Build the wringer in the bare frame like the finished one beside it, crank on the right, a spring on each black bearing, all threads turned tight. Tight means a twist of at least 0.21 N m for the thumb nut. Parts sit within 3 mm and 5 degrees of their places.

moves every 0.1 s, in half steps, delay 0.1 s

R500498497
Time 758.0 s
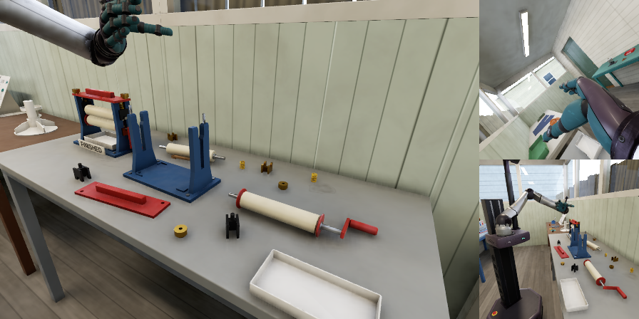C523 R457488390598496480480469407096t515488623i521606624m504606625r487607622l472604602e359464366

Rt500499499i500502499
Rt500492497i500509496m500505498r500503499
Rt499485492i500515492m500510494r500508495l499505497
Rt501480487i500520486m500518487r500517489l499511492
Rt501484487i500518485m500518486r500518487l498517485
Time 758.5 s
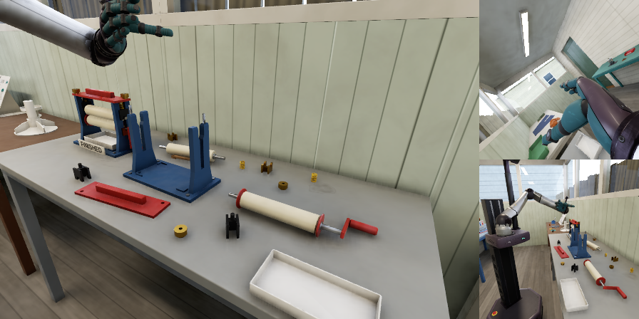C523 R457488390598496480480469407096t515480620i521612622m504611623r487610620l472606601e359464366

Rt500490491i500511489r500512491l499513488
Rm500507495r500507494
Rt500499498r500504496l499504495
Rt500501500i500498501m500499501r500501499l500501498
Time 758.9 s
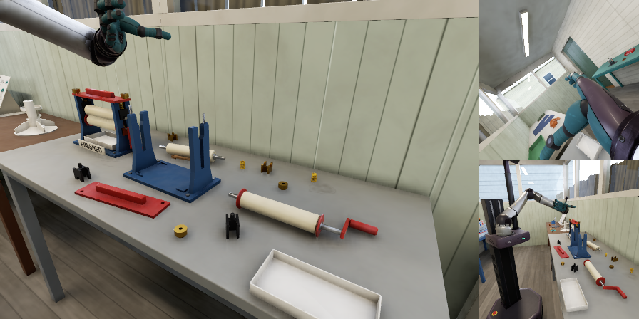C523 R457488390598496480480469407096t515464607i521629607m504629609r487628607l470622587e359464366

R503506493496496502500t500509508i500488510m500487510r500489509l502495505
R513516484491490505500t500512510l502495506
R524530473484482510500t500510508i500495504m500495504r500495504l501495505
R535544464476476514500t500503503i500498501m500500499r500497502
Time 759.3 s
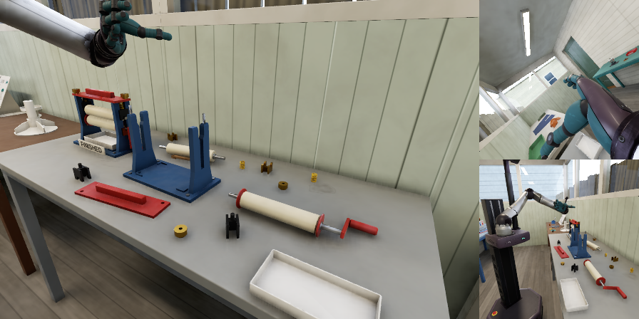C523 R458489389598496482482467407096t515471613i521621615m504620617r487621613l472617592e359464366

R541552456472470516500t500501500i500496502m500498500
R545556454469466519500t500496497i500497502m500497502
R546556452468466520500t500500499
R549558452468466520500t500503502i500499501m500501500e499488489
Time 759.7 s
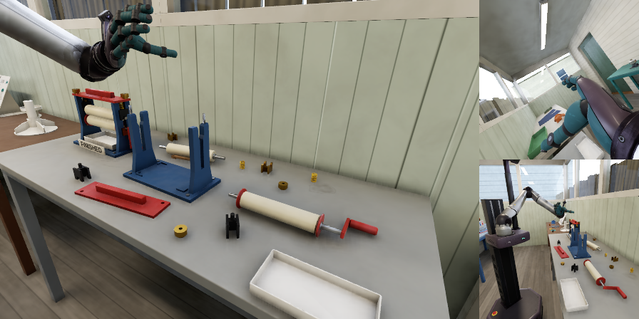C523 R465496384600503497499453412096t515475616i521617617m504618617r487618615l472615594e358461363

R549558452468466520500t500514505i500492503m500497500
R549558452466466519500t500503501i500499500m500499500
R548558454466466519500t500498499i500503499m500500501
R549558452466466519500t500494498
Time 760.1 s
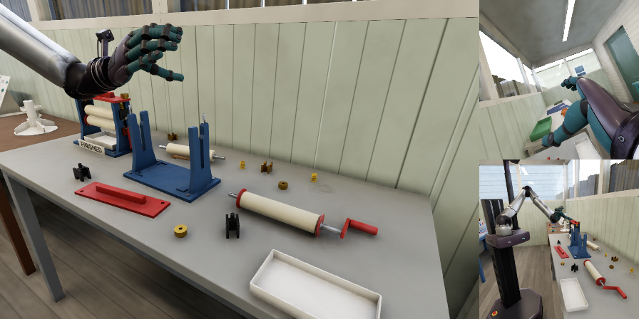C523 R473506378598515515521439423096t515483619i521612619m504616618r487618615l472615594e358459362

R549558452468466520500
R549558452468466520500
R549558452468468520500
R551558453468468520500
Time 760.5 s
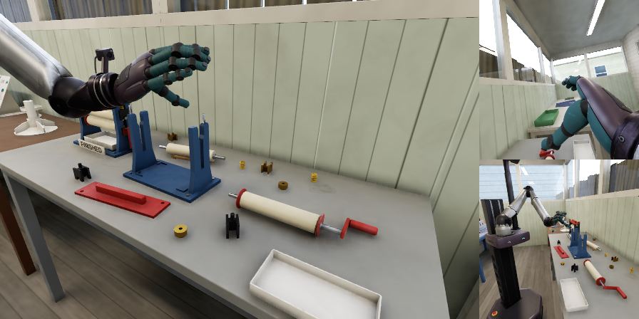C523 R481516371591528529541430442096t515477617i521617618m504617619r487618615l472615594e362460363

R551556453468466520500
R549556455466466519500
R549558455466466519500
R550560458466466519500
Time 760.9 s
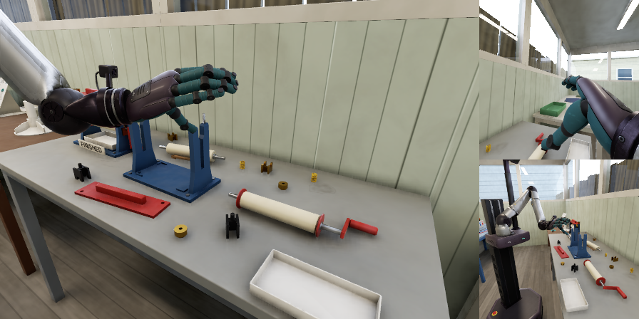C523 R489526365581544538557426464096t515477617i521617618m504617619r487618615l472615594e374461366

R550558458468464520500
R550558458467464522500
R550556458468464520500e609516486
R551558456468466520500e605522485
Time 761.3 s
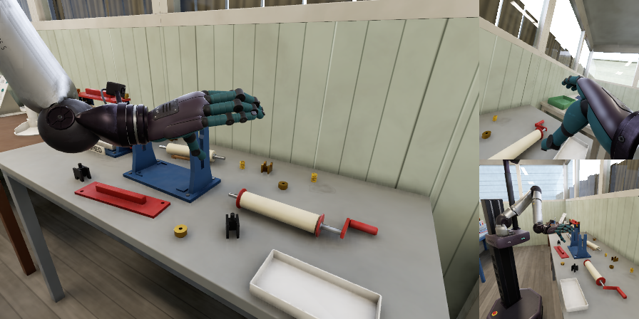C523 R496536358568560543569429489096t515477617i521617618m504617619r487618615l472615594e391462366

R550558458466466519500e602528482
R550558458466466519500e599528480
R550556458466464519500e596532477
R551556459468464520500e591538476
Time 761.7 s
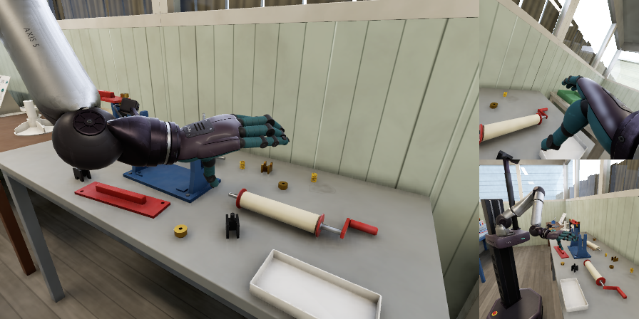C523 R504546352552574542576437515096t515477617i521617618m504617619r487618615l472615594e408466363

R552558458468466520500
R551558459466466519500
R551558459466466519500
R550558461466466519500
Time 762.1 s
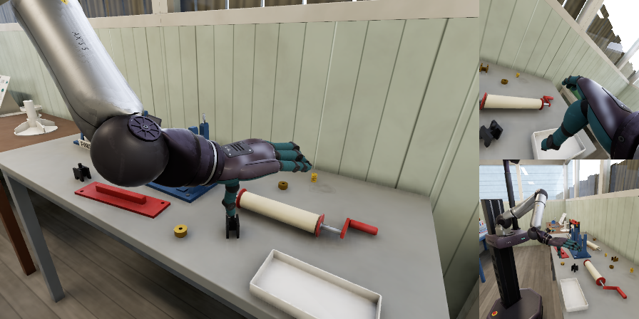C523 R512556346536586536577451541096t515477617i521617618m504617619r487618615l472615594e422473359

R551556459466466519500
R551558459466466519500e570566474
R551558459468466518500
R550560461468466518500
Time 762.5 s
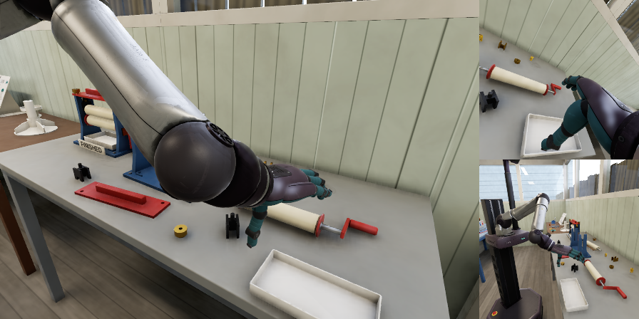C523 R520565339520595525571469563096t515477617i521617618m504617619r487618615l472615594e434481354

R547556464469468519500
R545552467471470517500
R538544472476474514500
R529534477481480511500
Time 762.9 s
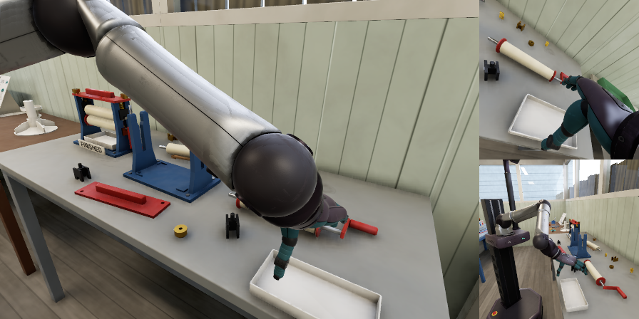C523 R528575333506599510560488579096t515477617i521617618m504617619r487618615l472615594e444493349

R518522484488488506500
R510512488492492504500
R505506494
R504504495
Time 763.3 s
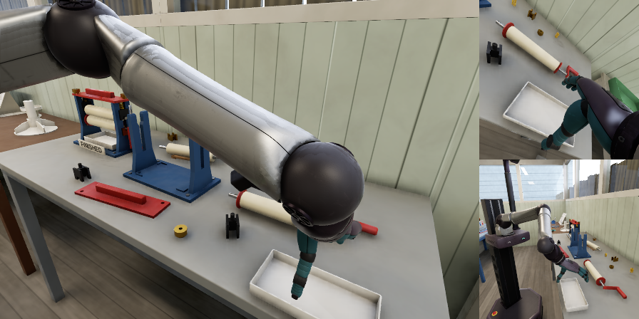C523 R532580330501600501553498585096t515477617i521617618m504617619r487618615l472615594e448498345

hold
R500500497500498500500
hold
hold
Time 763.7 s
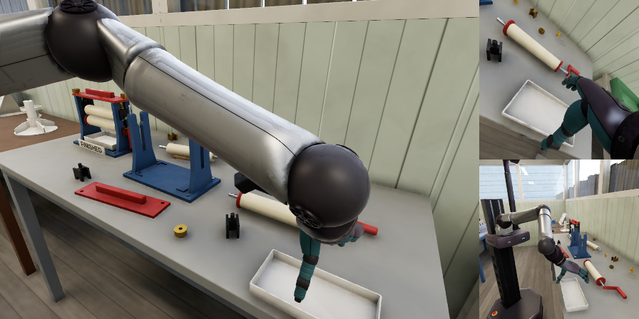C523 R532581329500600500552500585096t515477617i521617618m504617619r487618615l472615594e449499345

R498498499500500500500
hold
R498502499
R498518499
R498536496t500504502i500493504m500495503r500495503l500495504
R498550496t500505503
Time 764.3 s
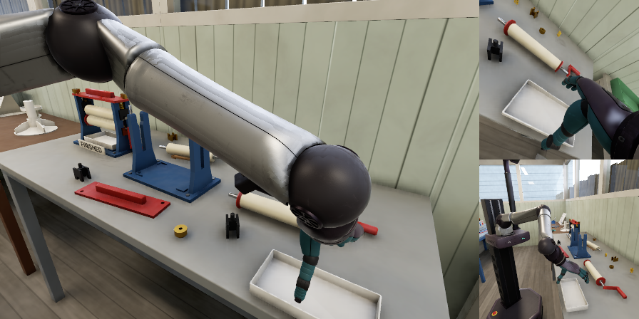C523 R532581329500600500552500585096t515477617i521617618m504617619r487618615l472615594e449500344

R498554496i500494503m500495503r500495503l500495504
R498552499m500496502r500496503l500497502
R498546499i500499501r500497502e507536498
R498532499t500502501e503526500
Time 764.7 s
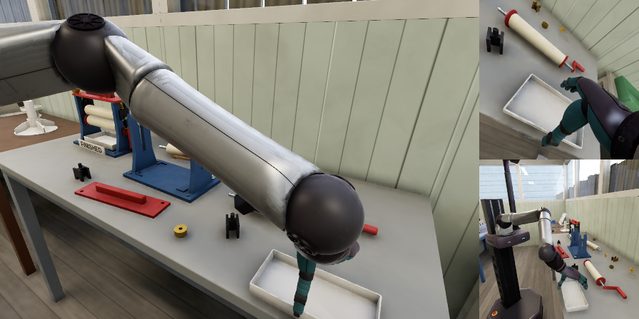C523 R532589329500600500552500585096t515482620i521610622m504611622r487612619l472609599e451504344

Rt500503501i500499500
Rt500509503i500495502m500498501
Rt500501501i501500500m500500501
Rt500501502i500497502m500496502r500495502l500496503
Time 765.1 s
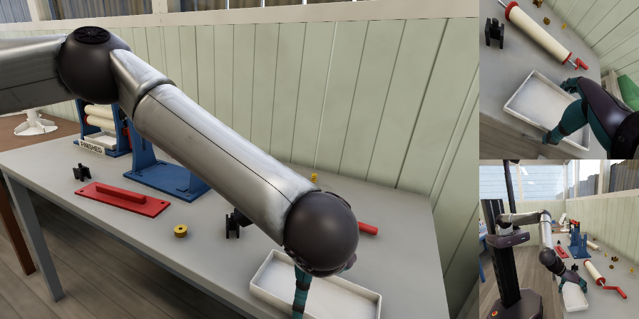C523 R532594329500600500552500585096t515486621i521608623m504609623r488610620l472608600e451507344

Rt500501501i500497501m500496501
Rt500505502i500495502m500495501r500495501l500496503
Rm500495500r500494500l500496502
Rt500499500i500503499m500494500r500495500
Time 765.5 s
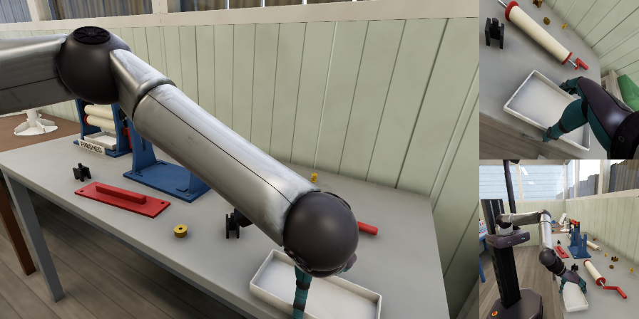C523 R532594329500600500552500585096t515488623i521605624m504605625r488605621l472604602e451507344

Rm500494500r500494500l500499500
Rt500507502i500498501m500499501r500499500l500498501
Rt500520505i500492503m500498501r500498500
Rt500530505i499487504m500495501r500498501
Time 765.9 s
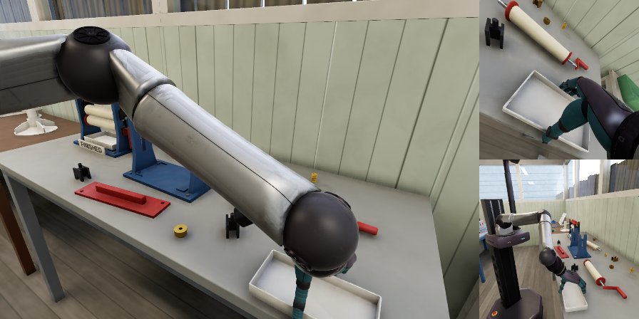C523 R532594329500600500552500585096t516486622i521607624m504600625r488600621l472601604e451507344

R498500499500500500500t499528504i499488503m500492500r500495501
R498500499t499529504i499485504m500489500l500498501
Ri500484504m501488500
Rl500498501
Rm501489500
hold
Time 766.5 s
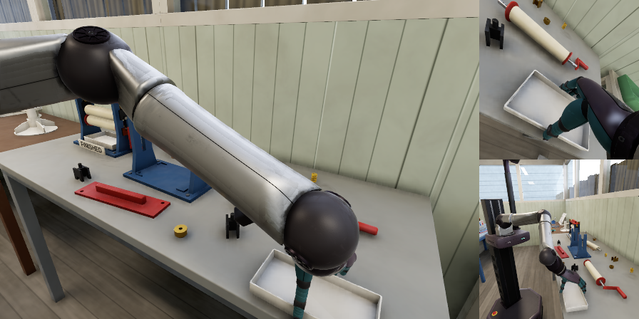C523 R532593329500600500552500585096t515490624i521603625m504601625r487601621l472597606e451507344

hold
R497474497
R494448495500502500500
R484414495498510499500t499529504i500487503m500491500r501495501
R468396492500518500500
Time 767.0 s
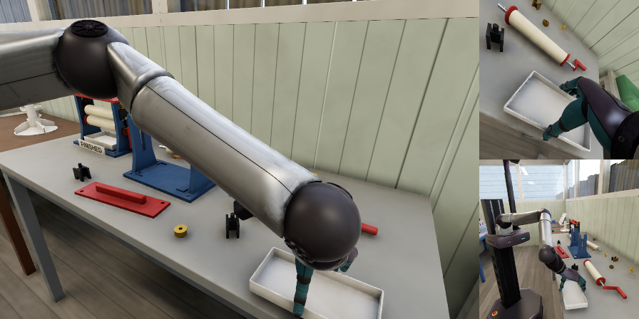C523 R532589329500600500553500585096t515490624i521603625m504601625r487601621l472597606e451505344

R449384490500528500500e443418549
R434378486500534500500
R423378484500540500500
R420378484500542500500
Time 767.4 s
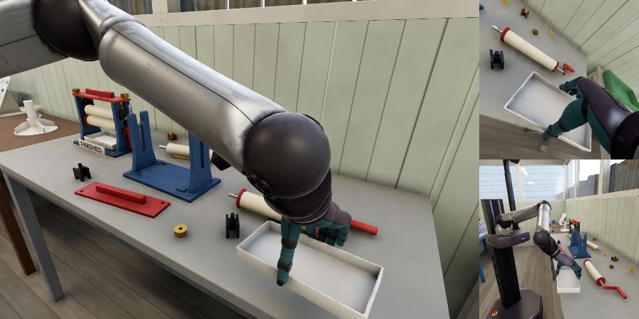C523 R524571328500600500565500576096t515490624i521603625m504601625r488601621l472597606e443492351

R423386484500540500500e411420544
R430396485500536503500e417434536
R444418486500530503500
R460440489500522503500
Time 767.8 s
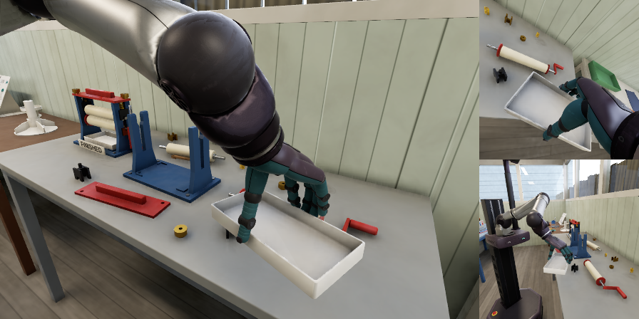C523 R512553325500600500580500560096t515490624i521603625m504601625r488601621l472597606e428479358

R474462491500514500500
R484474495500508500500
R490484497
R494488498500502500500
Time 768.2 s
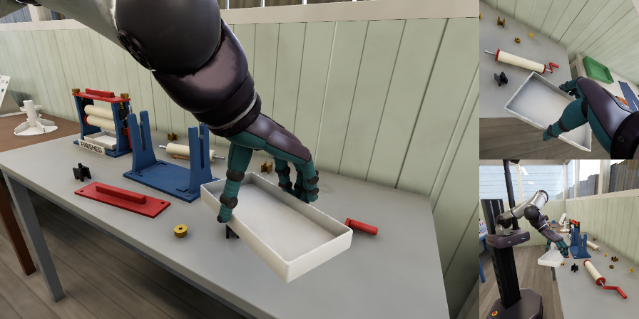C523 R508547324500600500584500554096t515490624i521603625m504601625r488601621l472597606e422474360

R495494496500502500500
hold
hold
hold
hold
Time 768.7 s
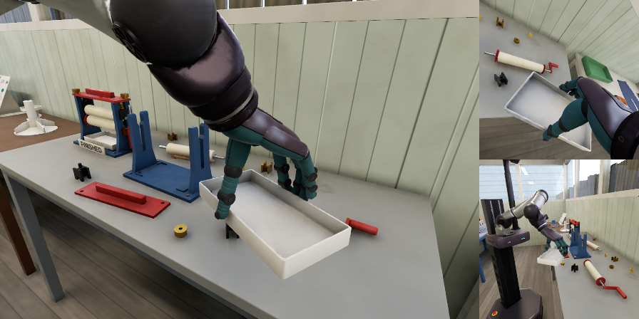C523 R508546324500600500585500553096t515490624i521603625m504601625r488601621l472597606e421473361

hold
R497498497
hold
R497496495
hold
R498498496
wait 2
R498494499i499488503m501491501
R498484499e502488501
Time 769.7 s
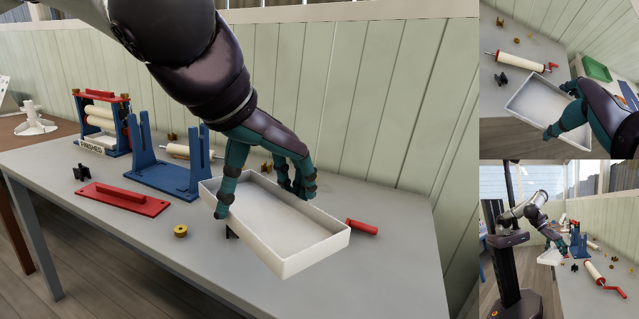C523 R508546324500600500585500553096t515490624i521603625m504601625r488601621l472597606e421473361

R498466499e502470501
R497448497e502452501
R498434496e498440499
R498430496e497438497
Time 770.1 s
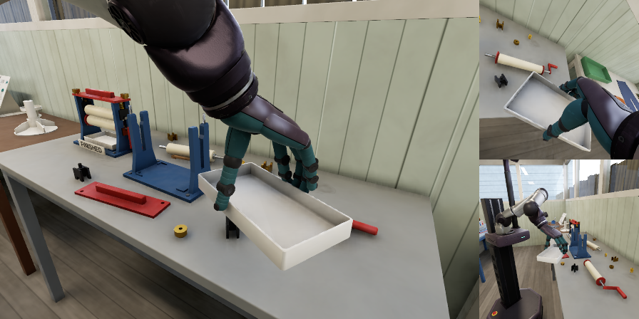C523 R508542324500600500585500553096t515490624i521603625m504601626r488601621l472597606e420469361

R500436497e498442499
R498440499e500446500
R498442499e500446500
R498444499e500448500
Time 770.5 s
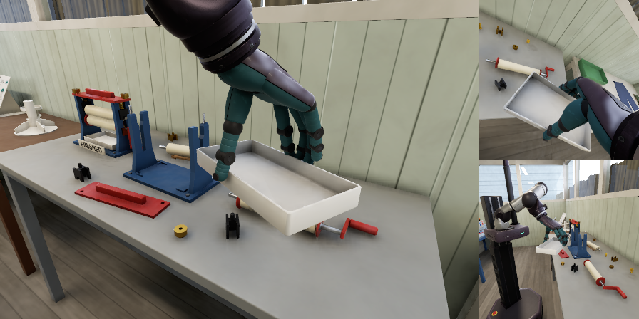C523 R508531324500600500585500553096t515490624i521603625m504601626r488601621l472597606e420459360

R498448496e502450501
R498448496e502448501
R498454496e504450501
R497466497e504460501
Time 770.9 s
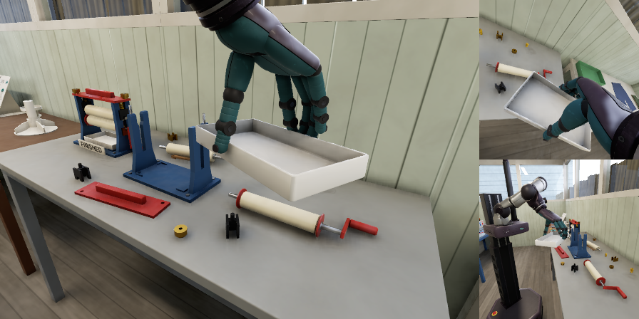C523 R508523324500600500585500553096t515490624i521603625m504601626r488601621l472597606e420451361

hold
hold
hold
hold
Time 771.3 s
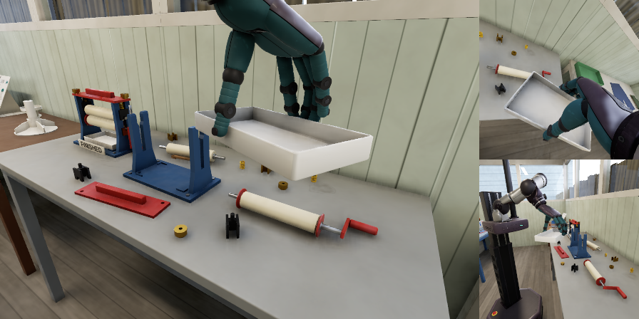C523 R507519324500600500585500553096t515490624i521603625m504601626r488601621l472597606e420446361

hold
B502501506
B507503515
R500498500 B512506527
B517508538
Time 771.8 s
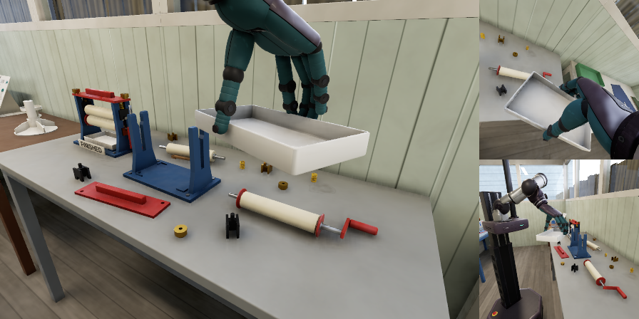C523 R508519327500600500584500554096t515490624i521603625m504601626r488601621l472597606e420446363

B521510548
B525512556
B528515563
B530516570
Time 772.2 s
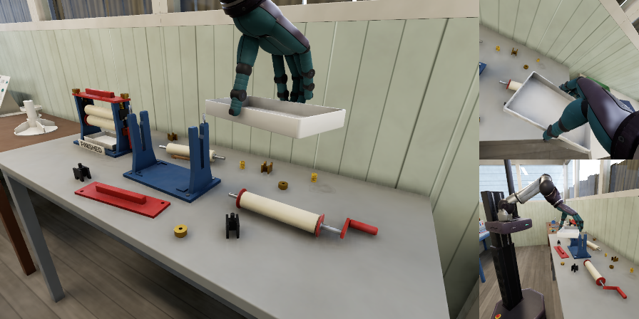C523 R510519353500600500576500565096t515490624i521603625m504601626r488601621l472597606e418446376

B531517574
B533518577
B534518579
B534518579
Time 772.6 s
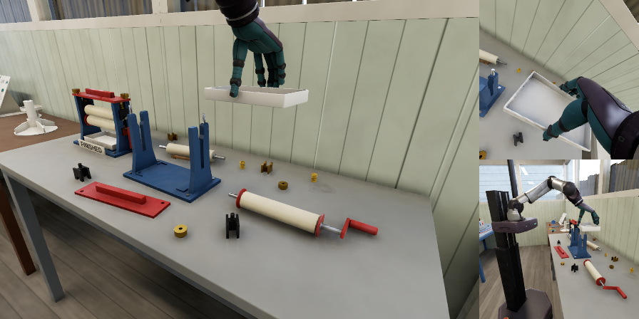C523 R505519394500600500560500580096t515490624i521603625m504601626r488601621l472597606e411446396

B533518577
B531517574
B529515569
B526514562
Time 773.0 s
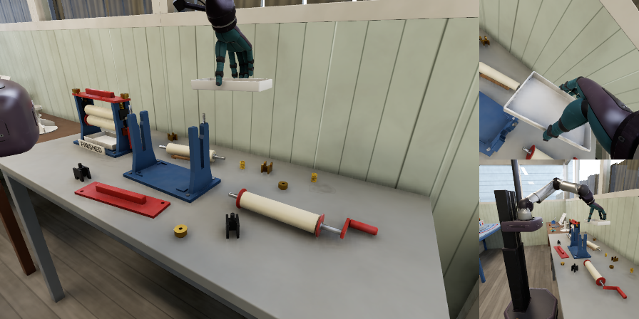C523 R493519431500600500542500591096t515490624i521603625m504601626r488601621l472597606e398446416

B523512554
B520510545
R501498496 B516507536
B511505525
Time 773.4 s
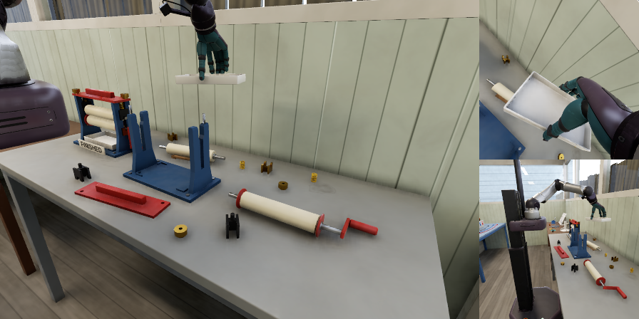C523 R474519463500600500523500597096t515490624i521603625m504601626r488601621l472597606e386446427

B506503514
Rt501530504i499489503m500491500r500495501
hold
hold
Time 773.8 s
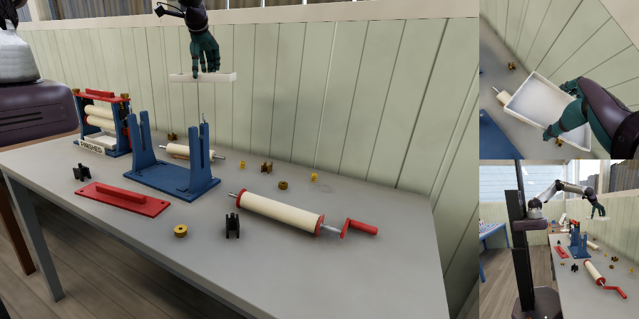C523 R468519470500600500519500598096t515490624i521603625m504601626r488601621l472597606e383446430

hold
hold
Rt498529504
hold
